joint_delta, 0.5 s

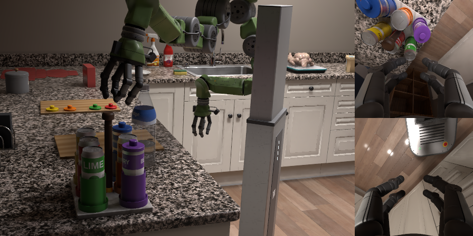R joints 1 -28 -5 121 146 107 62, 245 -199 809, 0 0 -100, 12 99 0, 40, tips 18 -28 147, 18 28 146, -18 28 146, -18 -28 146. L joints 92 60 29 25 50 -122 -71, 94 875 1218, 13 27 -95, -91 41 0, 33, tips 18 24 146, 18 -24 146, -18 -22 146, -18 22 146. Torso joints 828. Base. Camera -486 1847 1471, 38 -89 -26, -92 -40 3

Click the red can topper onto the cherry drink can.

R500501499499501498501501t500500500i500500500m500500500r500500500 L386651435436508457573501t500500500i500500500m500498501r500502501 T501 B500500500
